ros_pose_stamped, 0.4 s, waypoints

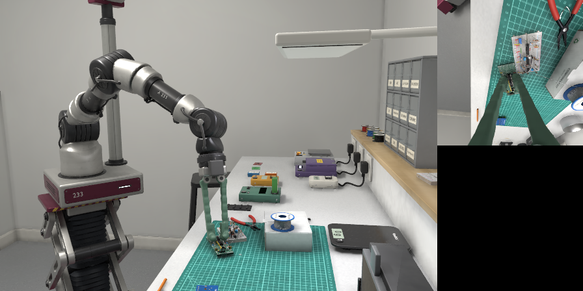R 751 120 33, 25 -9 -96, 30 95 -1, 11. Camera 1483 -358 390, -82 54 -17, 56 83 -2
pose: {position: {x: 0.7515, y: 0.1195, z: 0.0327}, orientation: {x: 0.152, y: 0.979, z: -0.025, w: 0.133}}
gripper: {position: 0.0110}

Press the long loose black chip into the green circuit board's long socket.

pose: {position: {x: 0.7523, y: 0.1190, z: 0.0400}, orientation: {x: 0.152, y: 0.979, z: -0.025, w: 0.134}}
